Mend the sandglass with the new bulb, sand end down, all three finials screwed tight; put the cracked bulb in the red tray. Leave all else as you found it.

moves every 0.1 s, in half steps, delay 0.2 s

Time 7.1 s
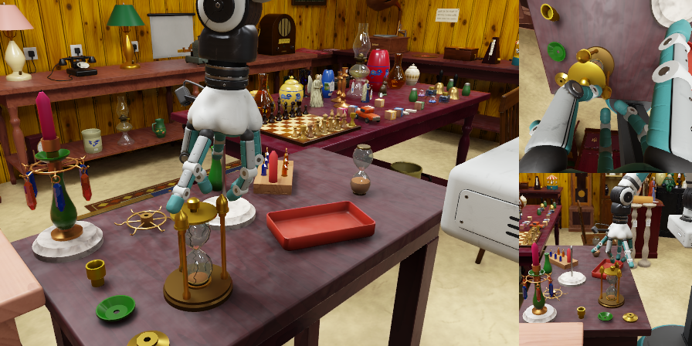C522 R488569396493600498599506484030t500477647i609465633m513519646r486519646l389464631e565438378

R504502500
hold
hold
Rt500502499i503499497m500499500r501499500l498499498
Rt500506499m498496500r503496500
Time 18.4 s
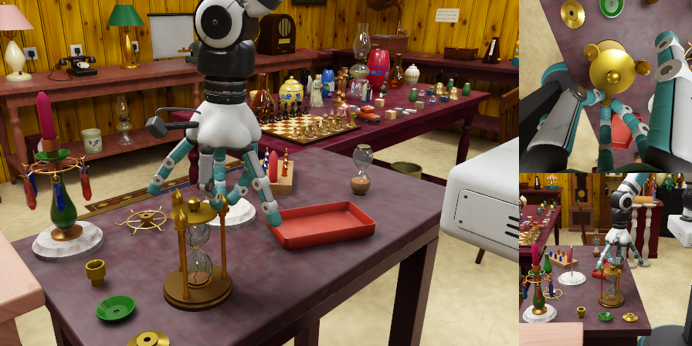C522 R488572396495600499523502597013t500485645i599468640m508512647r491512646l401468640e564439378

R503496499505398503500i494502503m493488492r508491493l500500499
R503498499506396501500
R503498499506396501500
R503496499504396500500
R503496499504396502500
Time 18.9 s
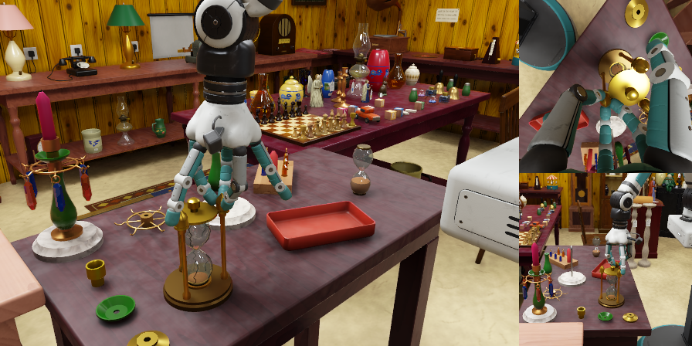C522 R488572396495600499431497572013t500486645i590471645m508512647r491512646l405469643e564439378

R503496499505396503500
R504496500505396503500
R503498499506396501500
R503498499506396501500
R503496499505396503500
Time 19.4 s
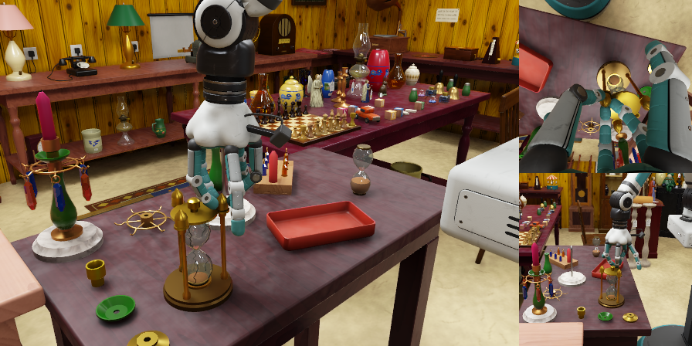C522 R488572396495600499402495482013t500486645i589471645m508512647r491512646l405469643e564439378

R503496499505396503500
R504496500505396503500
R503496499505396503500
R503498499506396501500
R503498499506396501500
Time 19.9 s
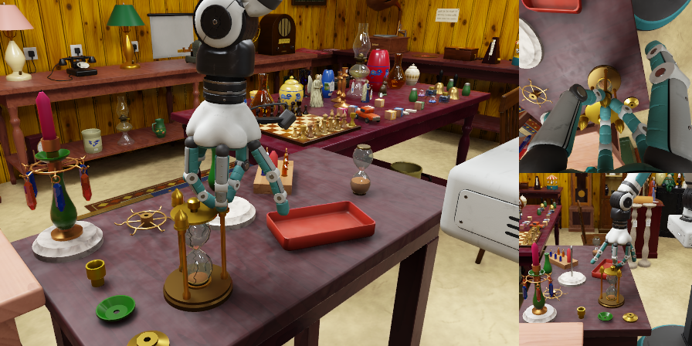C522 R488572396495600499462497407013t500485645i589471645m508512647r491512646l405469643e564439378

R503496499505396503500
R504496502504398502500
R504496502504398500500
R503496499505404503500
R503496499505416503500
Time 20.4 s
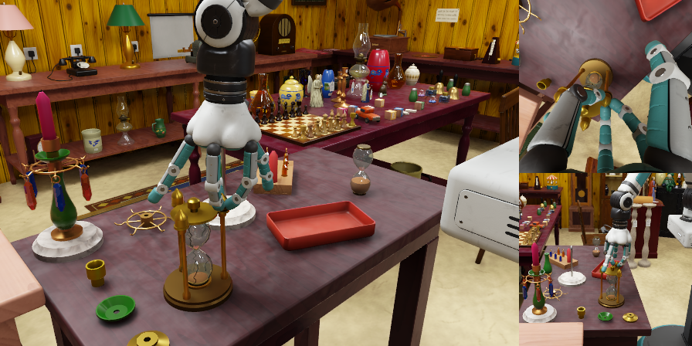C522 R488572396495600499557502418013t500485645i589471645m508512647r491512646l405469643e564439378

R502496501504446502500
R502498501500478500500
Rt500508496m494491495r507493495
Rt500507496m495492495r506494495
Rt500506497m496493496r505495496l496499497
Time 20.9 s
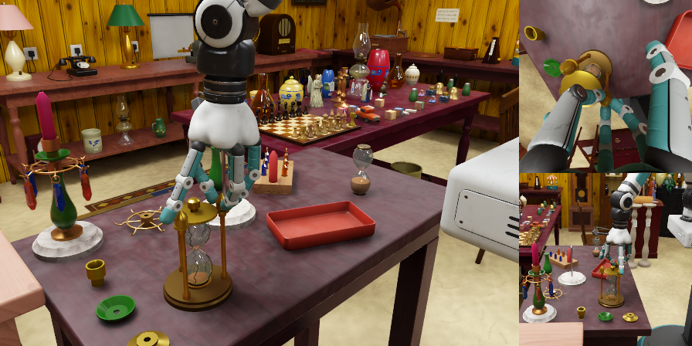C522 R488572396495600499590504457013t500485646i589471645m509511647r492512646l405469643e564439378

Rt500503498m498497498r502497498l498499499
Rt500500499m499500500r500499500l499500500
Rt500499500m500501500r499500500
R503496499500502500500
R503494499500512500500t500499500m500501499r500501499
R503492499500524500500t500499500i504499498m501501499r499501499l497499498
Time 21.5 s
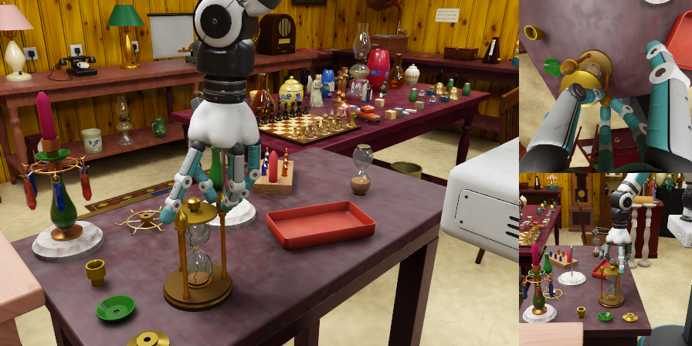C522 R488572396495600499590504456017t500484646i589471645m510513647r490513647l405469643e564439378

R504492500498550499500m501501499
R504496500496580500500
R503498499494596499500i510497494m501501500l493497495
R503498499495600497500t500499501i514495491r500501501l491497493
R503498499496602498500i515495490l489496491
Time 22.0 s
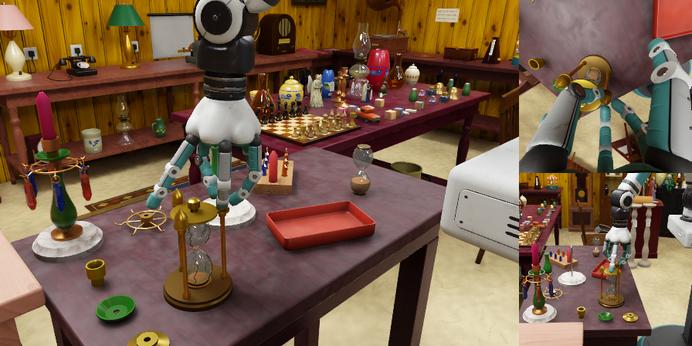C522 R488571396495600499552502414019t500483646i594469642m511514646r490514646l401468641e564439378

R503498499496602498500i512496491r500501501l492498493
R503498499496600498500l493498494
R503498499496600498500i504499496l493498494
R503498499496602498500
R502498501496602498500l496499497
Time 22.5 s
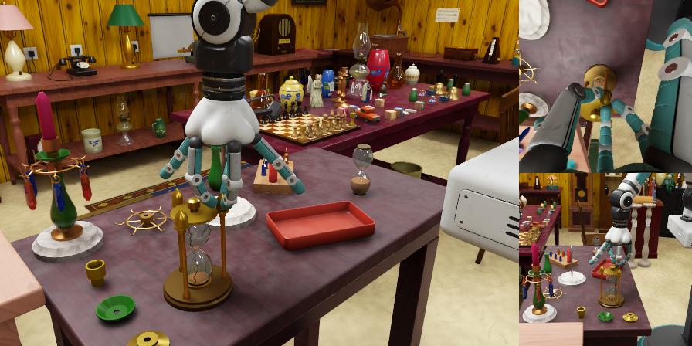C522 R488571396496600500459498409021t500482647i611464631m511515646r489515647l392465634e564439377

R502498501496600498500i501500499l497499497
R502498501496600500500
R503498499496600500500
R503496499498600499500
R503496499498602499500
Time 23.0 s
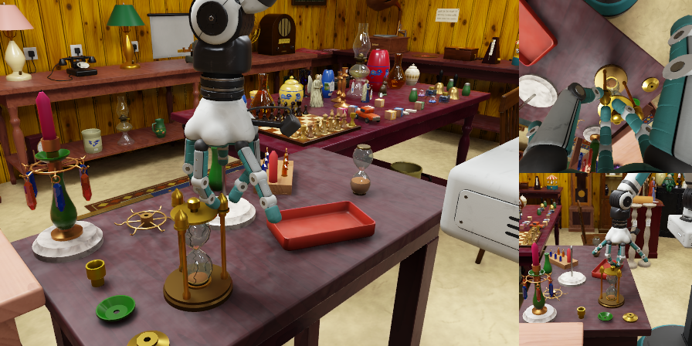C522 R488571396497600499402497482021t500482647i612464629m511515646r489515647l387464629e564439378

R503498499496602498500
R502498501496600498500
R502498501498600499500
R504498500498600499500
R504498500498600499500
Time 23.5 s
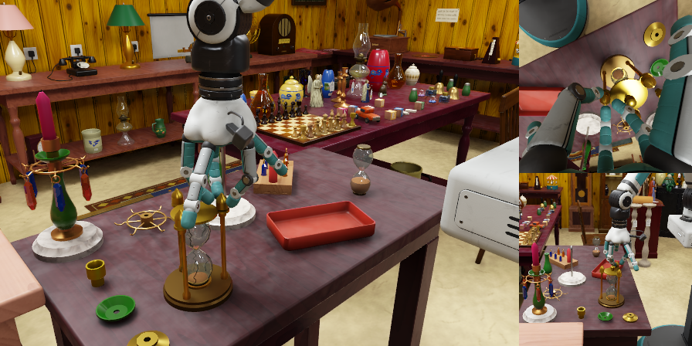C522 R488571396498600500430499571021t500482647i612464629m511515646r489515647l387463629e563440378

R503498499498602499500
R503498499498602499500
R503498499498600499500
R502498501500600500500
R502498501500600500500
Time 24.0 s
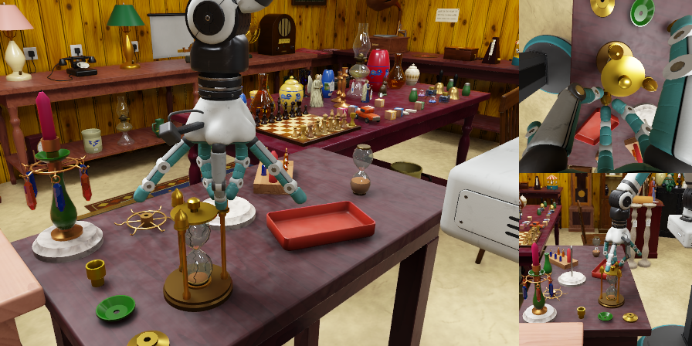C522 R488571396499600500518501598021t500482647i612464629m511515646r489515647l387463629e563440378

R503498499498600499500
R503498499498602499500
R503498499500602500500
R503498499501600498500
R503500499501590498500
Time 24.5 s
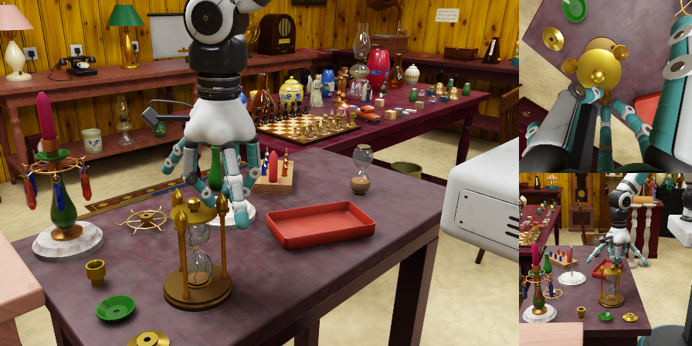C522 R488571396499600500591501541021t500482647i612464629m511515646r489515647l387463629e563440378

R503504499500564500500
R504504500500536500500
R504502502500516500500
hold
hold
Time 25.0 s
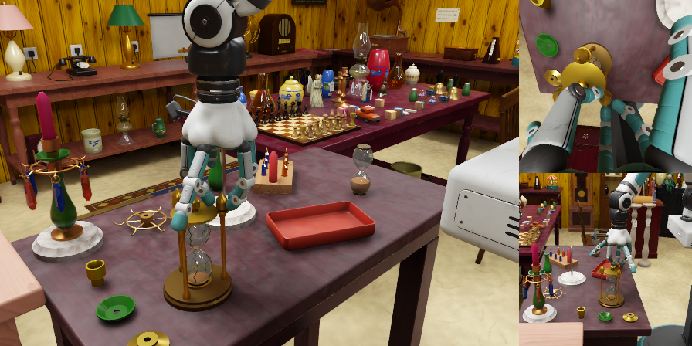C522 R488572396500600500599500489021t500482647i612464629m511515646r489515647l387463629e562441378

Rt500501500m499500500r501499500
Rt500505500m497497500r503496500
R503496499500498500500t500505500r503495500
R503498499500496500500t500505500m497496500r503495500
Rt500502499m499499500r501498499
R503498499499494502500t500507496i499500501m497496497r504495496l502501502
R503498499500472500500t500512492i497501503m494492494r506491493l506502505
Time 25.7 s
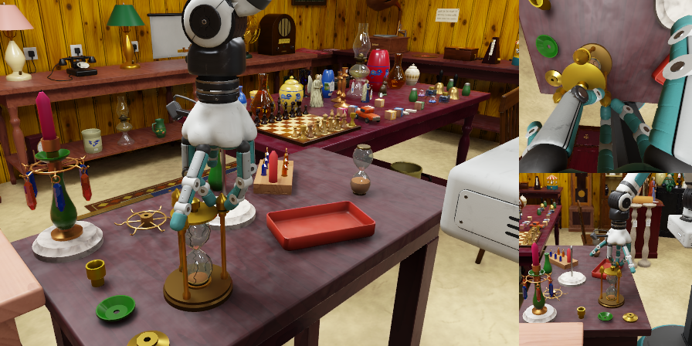C522 R488572396500600500600500491015t500484648i612464629m509513647r491513648l387463629e562440378

R503498499500446500500t500516491i495502505m492489492r508489492
R503498499500422500500t500515491i494502505m493490493l506502505
R504496500500406500500t500514492i494502505l506502505
R503496499500398500500i494502505l506502505
R503498499499396502500i494502504l506502504
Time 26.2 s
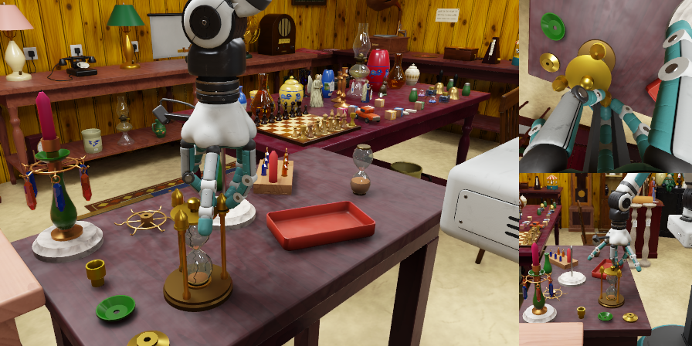C522 R488572396501600500593499538013t500486647i607466634m509512646r492512647l393466634e562441378

R503498499499396502500i494502504r507489493l506502504
R503496499500396500500i493502504l507502504
R503496499500396500500i493502504l507502504
R503498499500396500500i493502504l507502504
R503498499500396500500i493502504l506502503
